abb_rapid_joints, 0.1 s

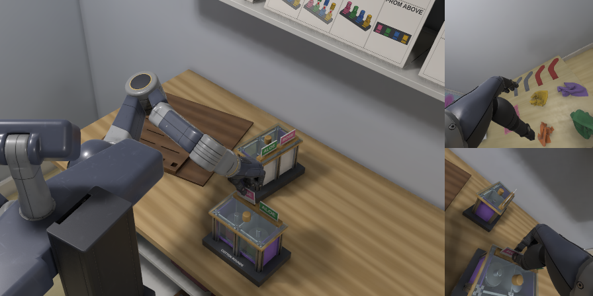R joints 80 103 79 119 -66 -90 -92, -164 -494 192, -10 -3 -99, -32 -94 6, 0, tips 15 38 124, 17 51 126, 7 45 63, -10 43 56, -21 40 52. L joints -58 79 38 76 -59 -98 0, 544 -43 257, 0 0 -100, -100 0 0, 96, tips 15 12 123, 21 -106 124, 4 -106 125, -13 -107 122, -28 -104 102. Torso joints 498. Base. Camera -668 465 1292, 39 -64 -66, -85 -53 1
T_ROB_R: MoveAbsJ [79.7,102.7,78.8,119.1,-65.7,-89.8,-91.7], vmax, fine, tool0;
T_ROB_R: g_MoveTo 0.0;
T_ROB_R: Set_thumb [15.3,38.0,124.3];
T_ROB_R: Set_index [17.2,51.0,125.5];
T_ROB_R: Set_middle [6.7,44.8,62.6];
T_ROB_R: Set_ring [-10.1,42.8,56.0];
T_ROB_R: Set_little [-21.1,40.0,51.9];
T_ROB_L: MoveAbsJ [-58.0,79.3,38.5,76.5,-59.2,-97.8,-0.3], vmax, fine, tool0;
T_ROB_L: g_MoveTo 96.0;
T_ROB_L: Set_thumb [15.1,12.0,123.1];
T_ROB_L: Set_index [21.1,-105.7,124.2];
T_ROB_L: Set_middle [4.0,-106.2,125.3];
T_ROB_L: Set_ring [-12.5,-106.9,121.5];
T_ROB_L: Set_little [-28.1,-104.4,102.2];
Set_torso [497.7];
Set_base [0.0,0.0,0.0];

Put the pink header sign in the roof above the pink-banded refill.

T_ROB_R: MoveAbsJ [82.5,103.4,80.9,117.7,-65.5,-91.4,-91.6], vmax, fine, tool0;
T_ROB_R: g_MoveTo 0.2;
T_ROB_R: Set_thumb [16.9,47.9,121.3];
T_ROB_R: Set_index [18.1,41.6,122.3];
T_ROB_R: Set_middle [6.7,45.0,63.3];
T_ROB_R: Set_ring [-10.2,43.0,55.6];
T_ROB_R: Set_little [-20.6,40.0,52.3];
